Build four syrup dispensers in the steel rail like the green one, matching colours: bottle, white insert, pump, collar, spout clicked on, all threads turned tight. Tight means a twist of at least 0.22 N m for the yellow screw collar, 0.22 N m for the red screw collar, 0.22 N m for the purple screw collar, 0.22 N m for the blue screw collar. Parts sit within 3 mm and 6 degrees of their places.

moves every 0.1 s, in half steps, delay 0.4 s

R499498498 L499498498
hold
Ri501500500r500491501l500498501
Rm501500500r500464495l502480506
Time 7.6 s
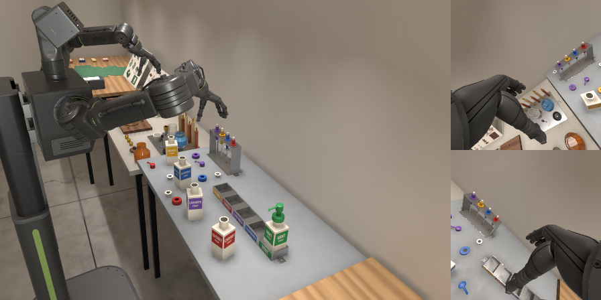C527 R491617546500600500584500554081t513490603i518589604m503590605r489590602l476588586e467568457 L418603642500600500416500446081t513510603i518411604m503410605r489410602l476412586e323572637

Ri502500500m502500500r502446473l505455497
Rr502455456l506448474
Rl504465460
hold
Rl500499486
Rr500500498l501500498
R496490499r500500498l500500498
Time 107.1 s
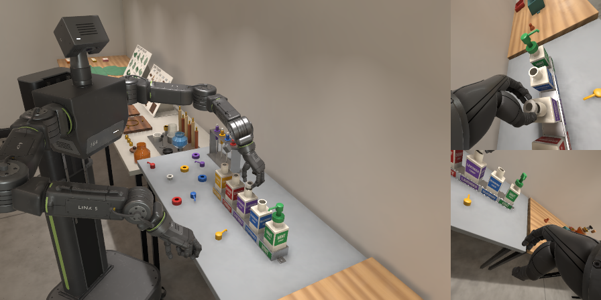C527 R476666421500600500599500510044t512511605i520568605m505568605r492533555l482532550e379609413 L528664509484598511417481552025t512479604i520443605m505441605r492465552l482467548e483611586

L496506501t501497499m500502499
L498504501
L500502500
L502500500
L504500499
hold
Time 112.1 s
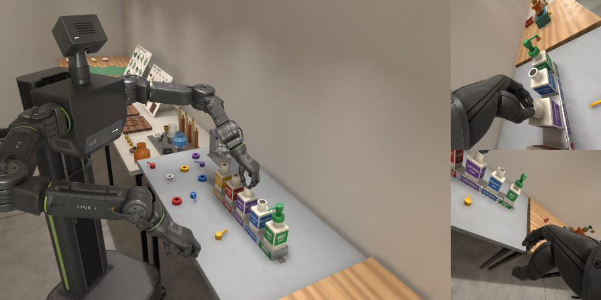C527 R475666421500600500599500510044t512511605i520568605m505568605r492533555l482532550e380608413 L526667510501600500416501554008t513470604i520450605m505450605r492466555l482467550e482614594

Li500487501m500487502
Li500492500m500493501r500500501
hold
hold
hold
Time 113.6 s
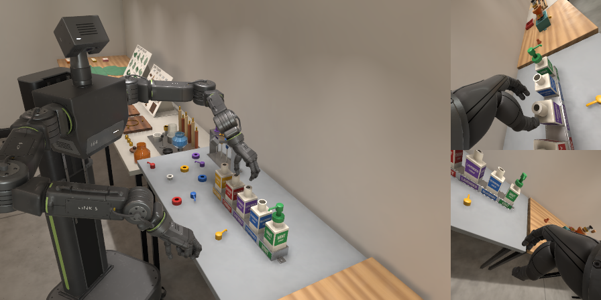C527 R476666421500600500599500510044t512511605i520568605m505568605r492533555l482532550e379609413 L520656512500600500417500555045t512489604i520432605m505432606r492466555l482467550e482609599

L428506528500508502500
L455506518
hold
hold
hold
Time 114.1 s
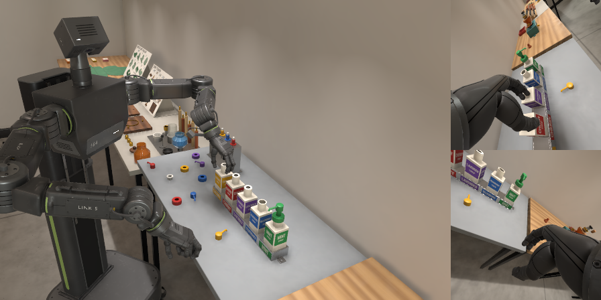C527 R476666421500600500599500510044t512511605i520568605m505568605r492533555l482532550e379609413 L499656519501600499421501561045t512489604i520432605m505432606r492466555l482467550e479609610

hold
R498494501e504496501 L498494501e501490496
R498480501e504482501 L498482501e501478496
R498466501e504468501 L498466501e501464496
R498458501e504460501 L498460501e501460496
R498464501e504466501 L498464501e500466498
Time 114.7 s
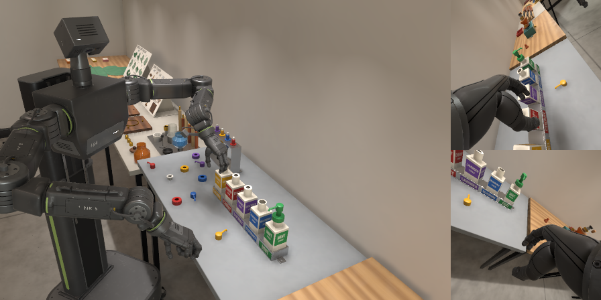C527 R476666421500600500599500510044t512511605i520568605m505568605r492533555l482532550e379609413 L497656520500600500421500562045t512489604i520432605m505432606r492466555l482467550e478609612

hold
L500492502
hold
hold
hold
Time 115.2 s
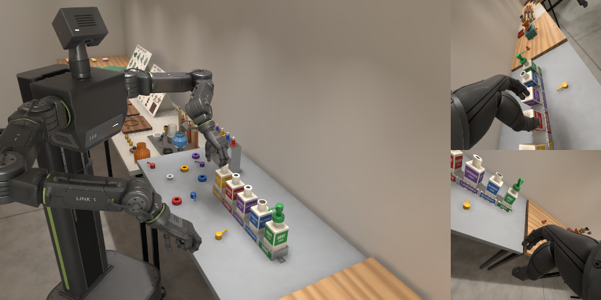C527 R476659421500600500599500510044t512511605i520568605m505568605r492533555l482532550e379602413 L496649520500600500422500562045t512489604i520432605m505432606r492466555l482467550e478602612

hold
B500500503
B499501511
R499498504 B497502523
B496502534
B494502544
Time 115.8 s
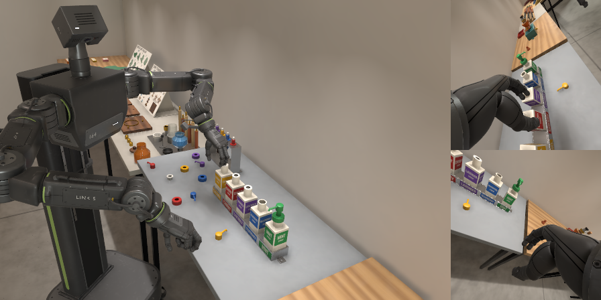C527 R476659421500600500599500511044t512511605i520568605m505568605r492533555l482532550e380602413 L497649521500600500421500562045t512489604i520432605m505432606r492466555l482467550e478602612

B493503553
B492504562
B492504569
B491504575
B491505579
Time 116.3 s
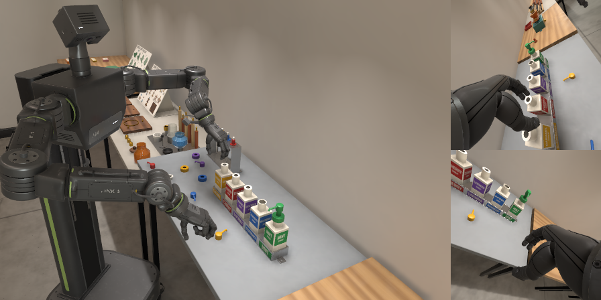C527 R489659438500600500597500523044t512511605i520568605m505568605r492533555l482532550e394602417 L497649539500600500414500551045t512489604i520432605m505432606r492466555l482467550e466602627

B490505582
B490505583
B489504584
B490504582
B490504579
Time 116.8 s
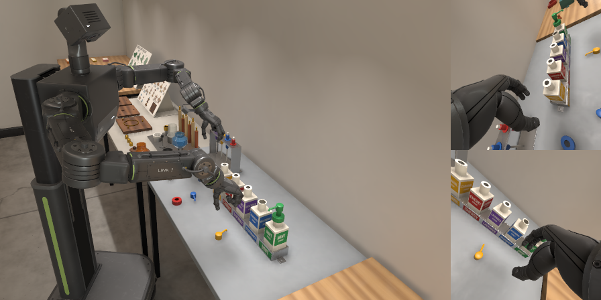C527 R510659477500600500588500548044t512511605i520568605m505568605r492533555l482532550e424602432 L490649577500600500404500526045t512489604i520432605m505432606r492466555l482467550e437602654

B491505574
B492504569
B493504561
B494503553
B494503543
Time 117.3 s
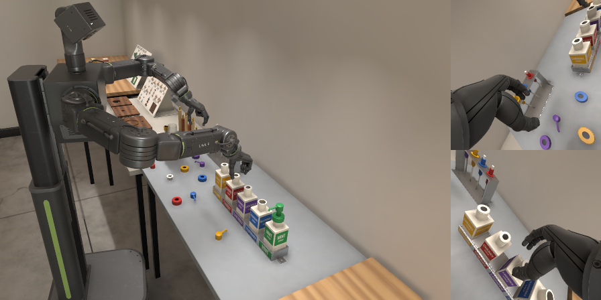C527 R518659524500600500570500571044t512511605i520568605m505568605r492533555l482532550e449602456 L471649614500600500400500498045t512489604i520432605m505432606r492466555l482467550e399602673

B496502533
B497501522
B499500511
hold
hold
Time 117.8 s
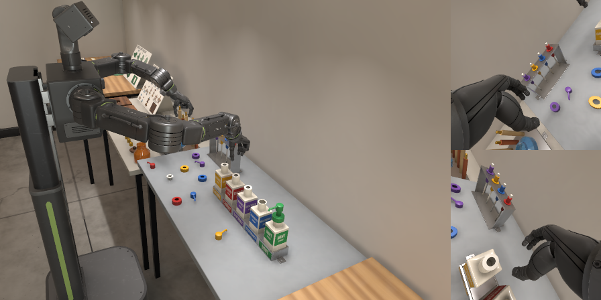C527 R517659554500600500556500583044t512511605i520568605m505568605r492533555l482532550e461602475 L454649634500600500402500480045t512489604i520432605m505432606r492466555l482467550e373602678

hold
hold
hold
R494480501
R487466503t500501500m500499500
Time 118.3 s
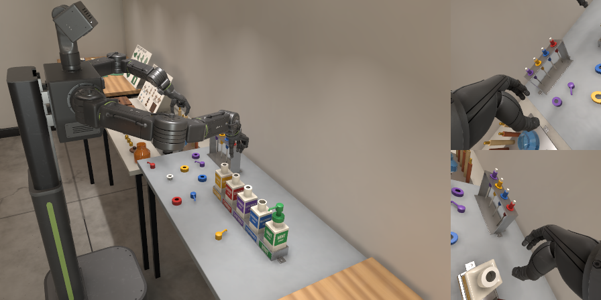C527 R517659556500600500555500584044t512511605i520568605m505568605r492533555l482532550e462602477 L453649635500600500402500478045t512489604i520432605m505432606r492466555l482467550e370602679

R460466511
R431484523
R400508532
R384524536
R376534538
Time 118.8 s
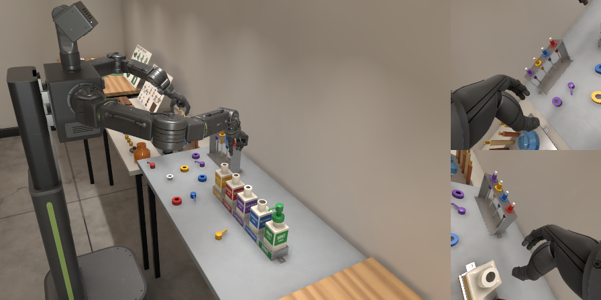C527 R515655557500600500555500584044t512512605i520568605m505568605r492533555l482532550e462601475 L453649635500600500402500478045t512489604i520432605m505432606r492466555l482467550e370602679

R375540540
R375544540
R378548539e511526523
R378552539500498500500e515530532
R380556537e517538541
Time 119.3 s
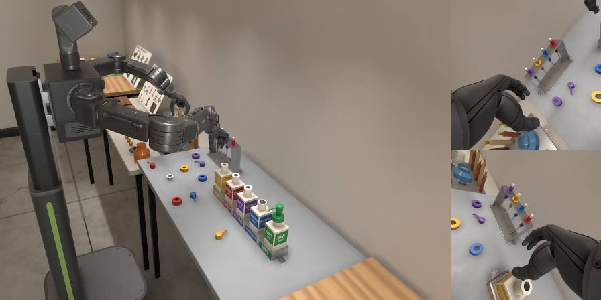C527 R492660565500600500555500584043t512512605i520568605m505567605r492533555l482532550e460603473 L452649635500600500402500478045t512489604i520432605m505432606r492466555l482467550e370602679

R382562538
R387568535
R393574534
R402580530
R423580523
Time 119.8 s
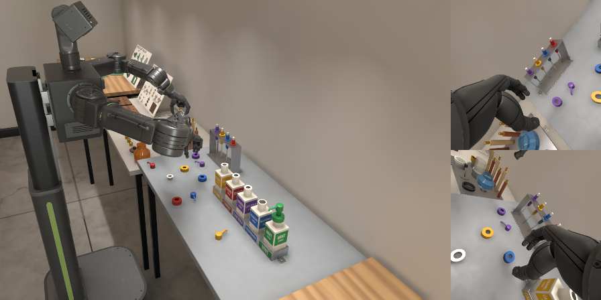C527 R466671573501600500554500584043t512512605i520568605m505567605r492533555l482532550e463610480 L452649635500600500402500478045t512489604i520432605m505432606r492466555l482467550e370602679

R447572514e492556535
R472548506i500499500e495530519
R489524502
hold
R498500500
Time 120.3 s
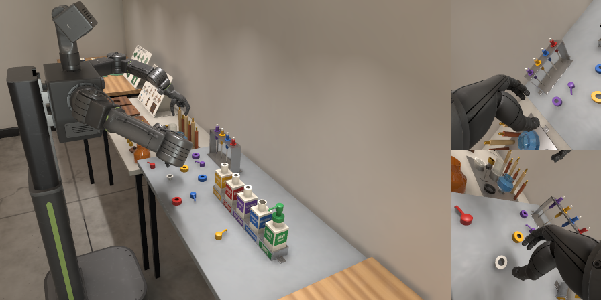C527 R447688579500600500554500584043t512512605i520568605m505567605r492533555l482532550e463626491 L452649635500600500402500478045t512489604i520432605m505432606r492466555l482467550e370602678

hold
R498502500
R498516500
R498534500
R498546500
R498546500t500503500i500497500m500498500
R498538500t500505500i500495500m500495500
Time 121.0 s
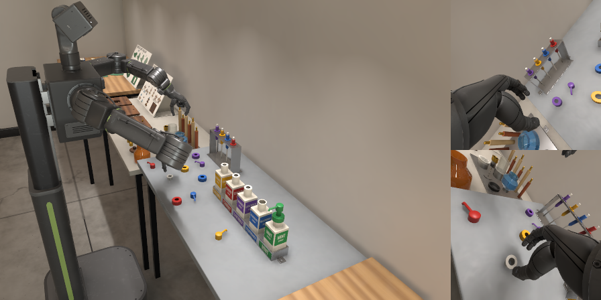C527 R446691579500600500554500584043t512512605i520567605m505567605r492533555l482532550e463628493 L452649635500600500402500478045t512489604i520432605m505432606r492466555l482467550e370602679

R500528498i500495500
R499516498t500505500i500495500m500495500
Rt500505500i500495500m500495500
R498502500t500505500i500495500m500495500
Rt500505500i500495500m500495500
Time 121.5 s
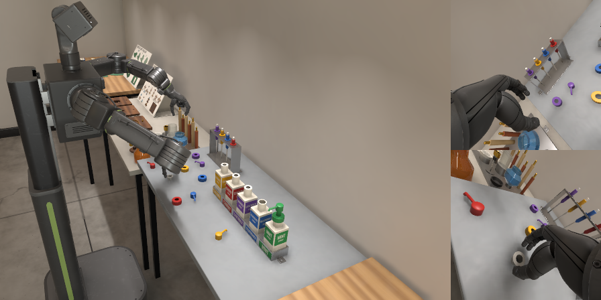C527 R446700580500600500554500584037t513515605i520564605m505564605r492533555l482532550e461632493 L452649635500600500402500478045t512489604i520432605m505432606r492466555l482467550e370602679

Rt500505500i500495500m500495500
Rt500503499i500499500m500499500
Rt500504499r500501499
Rr500501498l500501499
Rl500501498
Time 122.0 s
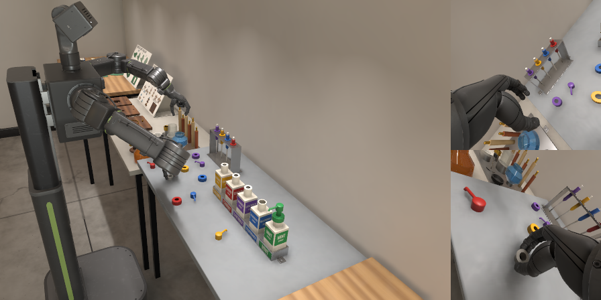C527 R446702579500600500554500584025t513520605i520557605m505558605r492533555l482532550e461633493 L452649635500600500402500478045t512489604i520432605m505432606r492466555l482467550e370602679

hold
hold
R502470492
R508442483e511462478
R522418460502502499500e509440447
R534414434e497428417
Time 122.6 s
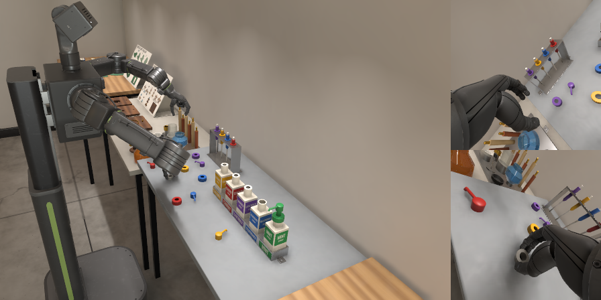C527 R446702579500600500554500584025t512520605i520558606m505559606r492534553l482533548e461633493 L452649635500600500402500478045t512489604i520432605m505432606r492466555l482467550e370602679

R548420411504504499500e479422390
R557430400504504499500e461422378
R564440396505504497500e445426378
R568448395505504497500e431432385
R573454394503506497500e424438396
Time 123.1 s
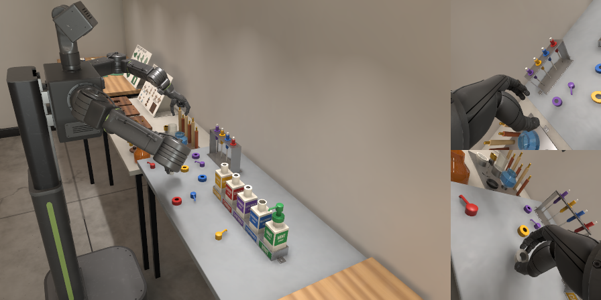C527 R450689572501600501555499584025t512521605i520558606m505559606r492534553l482533548e461621481 L452649636500600500402500478045t512489604i520432605m505432606r492466555l482467550e370602679

R574458396503506497500
R580462398503506497500
R582464398505506497500
R585466401505506495500
R589468402505506495500
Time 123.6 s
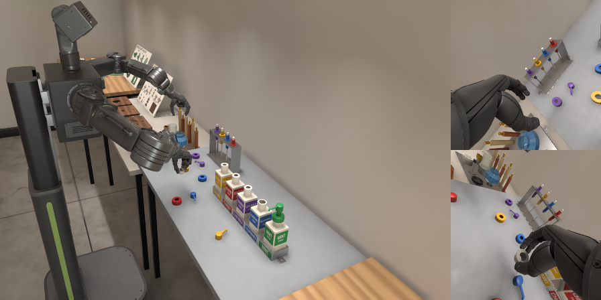C527 R465677550503600504558495582025t512521605i520558606m505559606r492534553l482533548e446607456 L452649635500600500402500478045t512489604i520432605m505432606r492466555l482467550e370602679

R591472404503506495500
R594472407503506497500
R597474410503506497500
R599476413505506495500
R602480415
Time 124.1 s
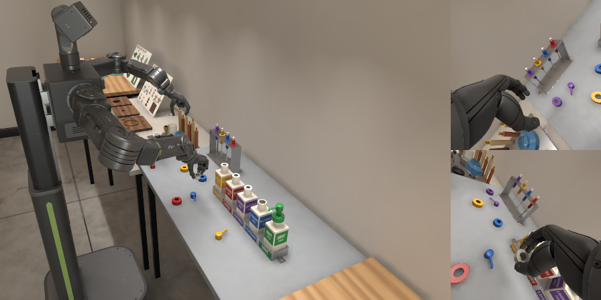C527 R483669529505600508561491579025t512521605i520558606m505559606r492534553l482533548e432601445 L452649635500600500402500478045t512489604i520432605m505432606r492466555l482467550e370602679

R604480418503506495500
R605482422503506495500
R606484425503506495500
R610488427503506495500
R608494433503504495500
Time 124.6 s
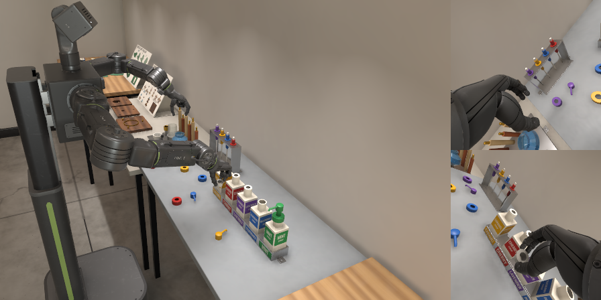C527 R505665509508599511564487576025t512521605i520558606m505559606r492534553l482533548e432601445 L453649635500600500402500478045t512489604i520432605m505432606r492466555l482467550e370602679

R595502445503504497500e564514550
R576508458503504497500e558512549
R544508478
hold
hold
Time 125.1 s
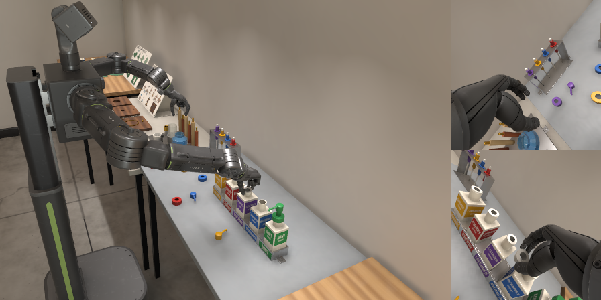C527 R529662493511598514566482573025t512521605i520558606m505559606r492534553l482533548e443603453 L453649635500600500402500478045t512489604i520432605m505432606r492466555l482467550e370602678

R498498501
hold
hold
R498504501500500498500
R496508501503500497500
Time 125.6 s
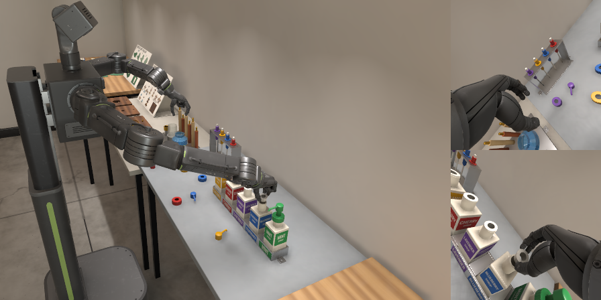C527 R537664489513598515567481572025t512521605i520558606m505559606r492534553l482533548e447604457 L453649635500600500402500478045t512489604i520432605m505432606r492466555l482467550e370602679

R496510501
R496508501
R496504499
R494502499
R493500496
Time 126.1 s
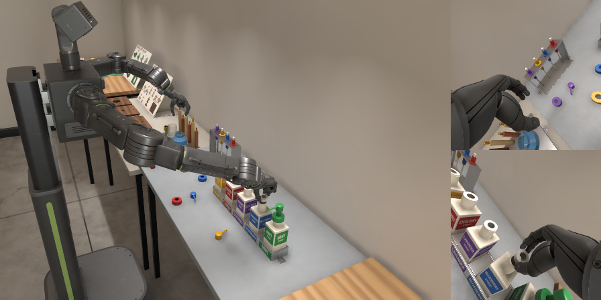C527 R537665489514598515567480571025t512521605i520558606m505559606r492534553l482533548e447604457 L453649635500600500402500478045t512489604i520432605m505432606r492466555l482467550e370602679

R493498496
R495498497
R496498499498500501500
R498498501492500506500
R501498506485500511500
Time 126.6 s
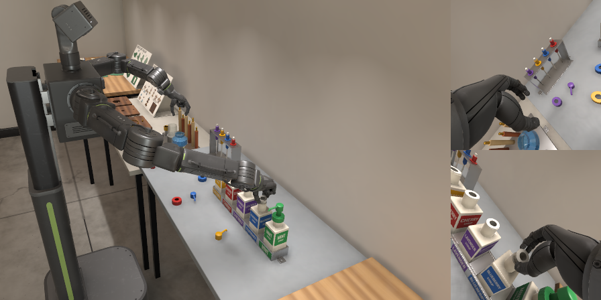C527 R537666489514598516567479571025t512521605i520558606m505559606r492534553l482533548e447605456 L453649635500600500402500478045t512489604i520432605m505432606r492466555l482467550e370602679

R502500509480500516500
R504500509478500515500t501502499m500498499r500500499
R503498507483500512500t500501500i500499500m500499500r500500499
R499496504490502506500t500499500i500501500m500501500r500500501
R498496501t500499500i500502500m500502500r500500501
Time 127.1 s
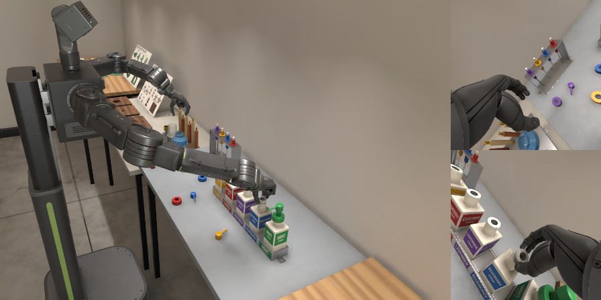C527 R537666489510599511568485572025t512521605i520558606m505559606r492534553l482533548e448604458 L453649635500600500402500478045t512489604i520432605m505432606r492466555l482467550e370602679

R498498501500500500500t500498500i500503500m500503500
Rt500498500i500503500m500503500
R498496501t500495500i500506500m500505500
R498490501t500495500i500504500m500503500r500500501l500500501
R496484499t500497500
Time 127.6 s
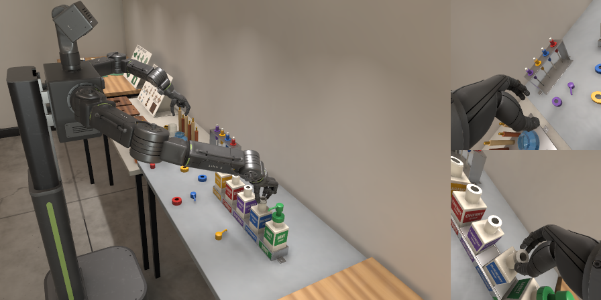C527 R537666489503600502569497572028t513519605i520559606m505560605r492534553l482533548e451603460 L453649635500600500402500478045t512489604i520432605m505432606r492466555l482467550e370602679

R496480501
R496480501t500505500i500496500m500497500r500500501l500499502
R498486501497500503500t500511500i500490500m500491500
R500492500496502507500t500513500i500487500m500488500
Rt500505500i500495500m500495500
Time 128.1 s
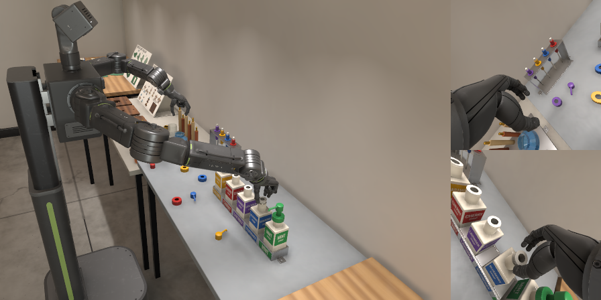C527 R537665489503600502568496573038t512514605i520564606m505564605r492534554l482533549e450603460 L453649635500600500402500478045t512489604i520432605m505432606r492466555l482467550e370602679

R498498501497500503500t500504499i499497499m500498499r500500499l501501499
Rt500502500i500497500m500497500r500500501l501500500
R496498501500498500500t500502499i500497499m500498499
Rt500502500r500500499l500500499
Rt500502500i500498500m500498500r500499500l499500500
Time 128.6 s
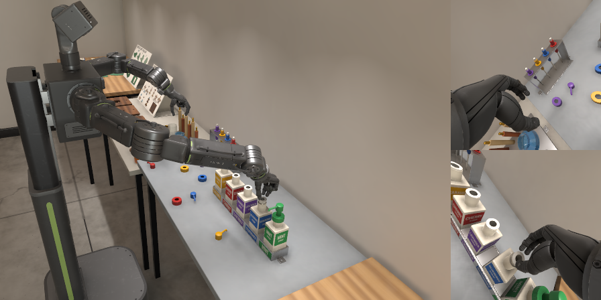C527 R537663489500600500569500572017t513524605i520554606m505555606r492534555l482532550e451602461 L453649635500600500402500478045t512489604i520432605m505432606r492466555l482467550e370602679

Rt500502499i500499500m500499500r500500499l500500499
Rr500500499l500500499
Rt500501500m500499500r500500501l501500500
Rt500501500i500499500r500500501
Rr500500499l500501500
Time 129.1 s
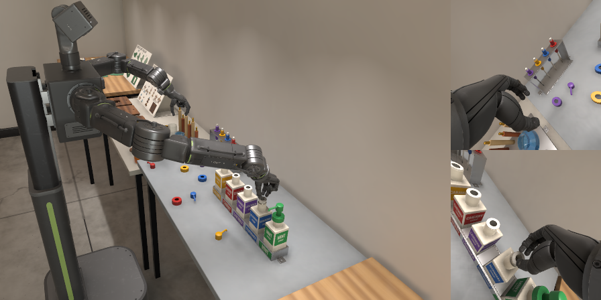C527 R537663489500600500568500573010t513529603i520550605m505552605r492534554l482533549e452602461 L453649635500600500402500478045t512489604i520432605m505432606r492466555l482467550e370602679

R496496501l500500499
R495496503t500501500l500500498
Rr500500499
hold
Rt500499500i500501500m500499500r500500502l500500502
Rl500500501
Rl500500502
R496498499
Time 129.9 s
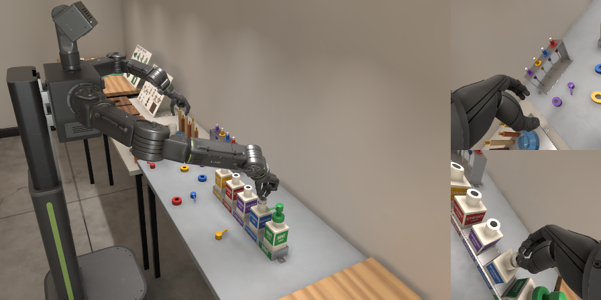C527 R537663489500600500568500573008t513529604i520549605m505551605r492534554l482533549e451602461 L453649635500600500402500478045t512489604i520432605m505432606r492466555l482467550e370602679

R495500495
R495504495
R497508495
R496512499
R498516500
R496520499t500500501
R499524498
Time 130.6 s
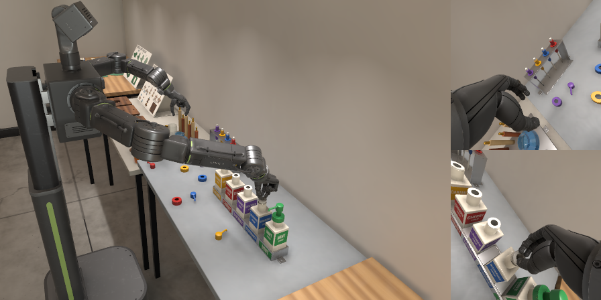C527 R537664488500600500568500573009t513529604i520550605m505550605r492534555l482533550e451603461 L453649635500600500402500478045t512489604i520432605m505432606r492466555l482467550e370602679

R499532498t500504499i499498500m500498500
R499538496t501513495i499494498m500494498r500500498l500500498
R499538496t502516494i499493498m500493498
Rt501512496i499495499m500496499r500500497l501500498
R499520498498500501500t501511496i500499500m499498499l501501498
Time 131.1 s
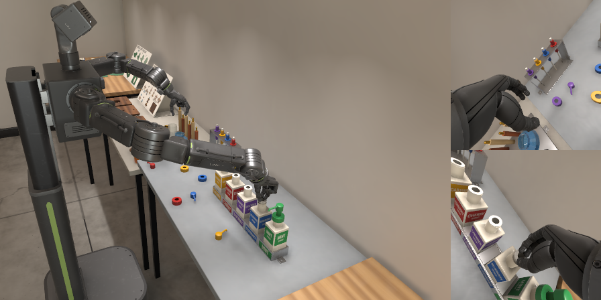C527 R537666489501600501568499573008t513529604i520549605m505549604r492534555l482533550e452604462 L452649636501600500402501478045t512489604i520432605m505432606r492466555l482467550e370602678

R499504498t501509498m499498500r500500498
R498490500t501507498i500503501m499500500l500500499
R500474500t501498500i501510502m500506501r500500501l500500501
R498470501t500488501i502516503m500513502
R496474501t500482502i501516502m501515502
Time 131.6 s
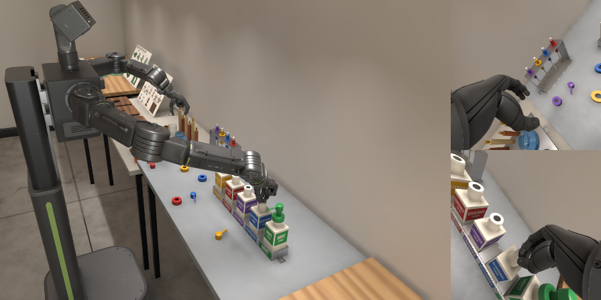C527 R537667488501600500569500573002t512531603i519543603m505547603r492534552l483534547e452604462 L452649636501600500402500478045t512489604i520432605m505432606r492466555l482467550e370602678

R493486503r500500502l500500501
Rl500500501
Rt500497500l500500501
Rr499500501l500500501
Rl500500501
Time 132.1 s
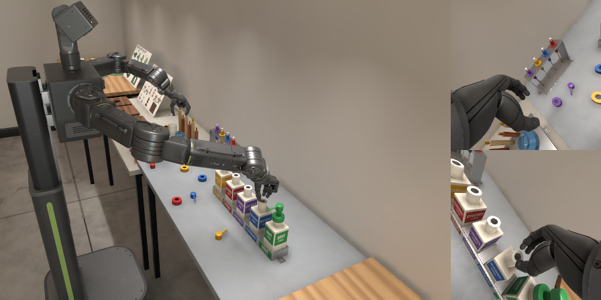C527 R537664488500600500568500573030t513519605i520561606m505561605r492534553l482534548e451603460 L452649635500600500402500478045t512489604i520432605m505432606r492466555l482467550e370602679

R496494501
R495476503
R495456511t500501500i500499500m500499500l500499501e501482496
R490448541e499480498
R485450572e500480498
R478460602e505486505
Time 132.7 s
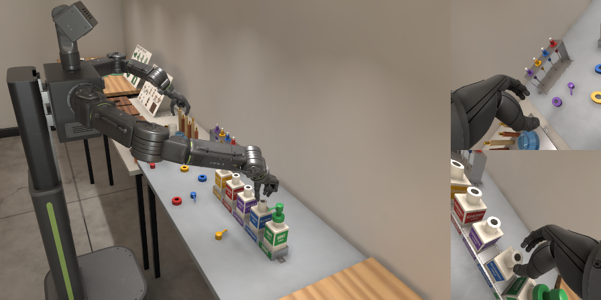C527 R537663488500600500568500573034t513516605i520562606m506562606r491534555l482533549e451603460 L453649635500600500402500478045t512489604i520432605m505432606r492466555l482467550e370602679

R474470617e511486515
R472478625500498500500e518488521
R473484629e522488528
R473488629e529488536
R473490629e533488543
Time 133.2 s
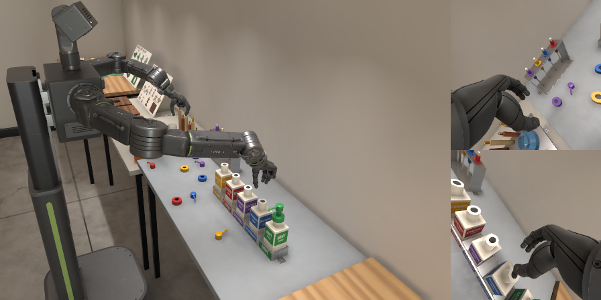C527 R535654501500600499569500573032t513517605i520561606m506561606r491534555l482533550e451599460 L453649635500600500402500478045t512489604i520432605m505432606r492466555l482467550e370602679

R474494627e535486550
R474494627e538488556
R473496629e540486565
R471498629e541488571
R471500629e539490577
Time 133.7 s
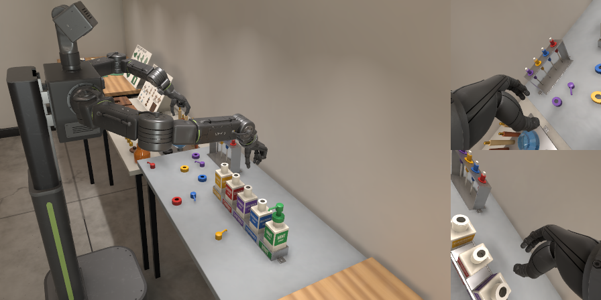C527 R530652528500600499568501573032t513517605i520561606m506561606r491534555l482533550e457596467 L453649635500600500402500478045t512489604i520432605m505432606r492466555l482467550e370602679

R472502627e534488580
R474504627
R474504627
R474504627
R472506627502498499500
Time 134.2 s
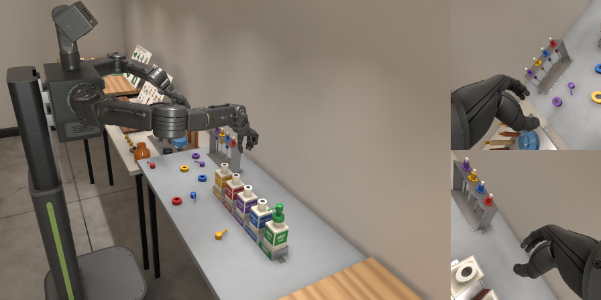C527 R524651556500600499568501573032t513517605i520561606m506561606r491534555l482533550e465593482 L453649635500600500402500478045t512489604i520432605m505432606r492466555l482467550e370602679

R472510625e518504607
R475514622e511504610
R477516604
R482520582
R488514549
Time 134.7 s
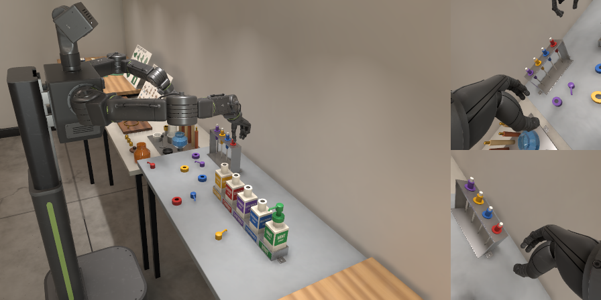C527 R519653583500600499568501574032t513517605i520561606m506561606r491534555l482533550e470593503 L453649635500600500402500478045t512489604i520432605m505432606r492466555l482467550e370602679

hold
hold
hold
hold
hold
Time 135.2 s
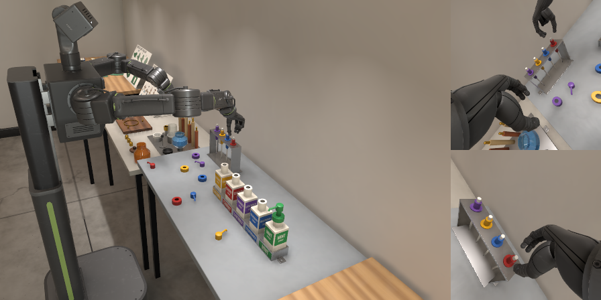C527 R516656602500600500567500574032t513517605i520561606m506561606r491534555l482533550e471594518 L452650636500600500402500478045t512489604i520432605m505432606r492466555l482467550e370602679

hold
R499500498
R499500496
hold
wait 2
R499516498
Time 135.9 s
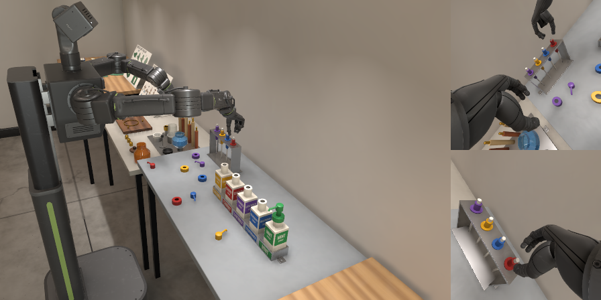C527 R516657602500600500567500574032t513517605i520561606m506561606r491534555l482533550e471594517 L452649635500600500402500478045t512489604i520432605m505432606r492466555l482467550e370602679

R499532498
R500544498
R500544498t500503500i500495500m500497500
R499538498t500505500i500493500m500494500
R497528497500502500500i500493500
Rt500505500i500493500m500494500
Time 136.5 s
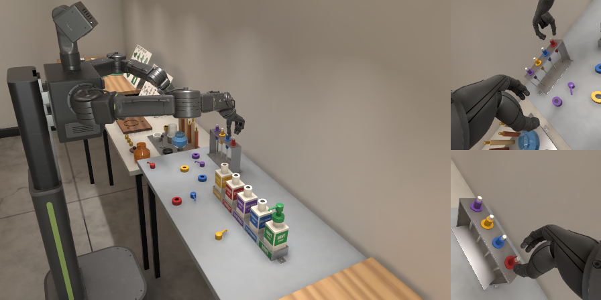C527 R516660602500600500567500574032t513517605i520561606m506561606r491534555l482533550e471597518 L452649635500600500402500478045t512489604i520432605m505432606r492466555l482467550e370602679

R498506500t499505500i500493500m500494500
R498500500i500493500m500494500
Rt500504500i500492500m500494500
Rt500505500i500492499m500494500
Rt500503499i499497498m500498499
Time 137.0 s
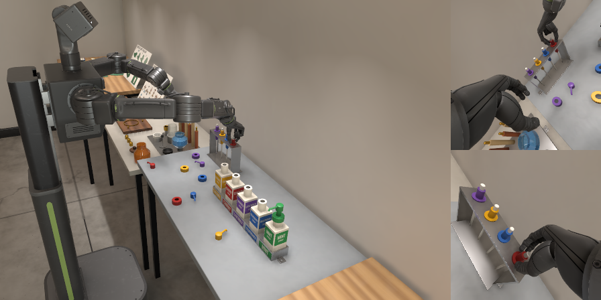C527 R516667602500600500568500573019t513522605i520553606m506555606r491534555l482533550e471600519 L452649635500600500402500478045t512489604i520432605m505432606r492466555l482467550e370602679

Rt501507498i499496498m499497498r500500499l501500499
Rt501512496i498496498m499495497r500500497l501500498
Rt501510497m500496498
R499494498i499495498m500495498l501500498
R499470498r500500498l501500498
